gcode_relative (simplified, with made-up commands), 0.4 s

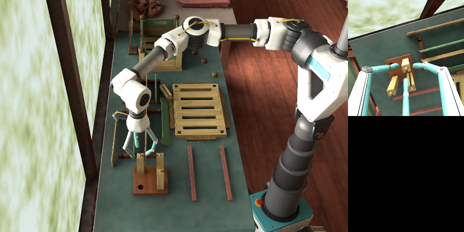R 688 -131 146, 1 0 -100, -90 -44 0, 47, tips 0 -30 199, 26 15 199, -26 15 199. Base. Camera 949 829 1328, -27 -65 -71, -93 36 2

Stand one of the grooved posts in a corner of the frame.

G91 G1 X0.7 Y-0.2 Z-32.5
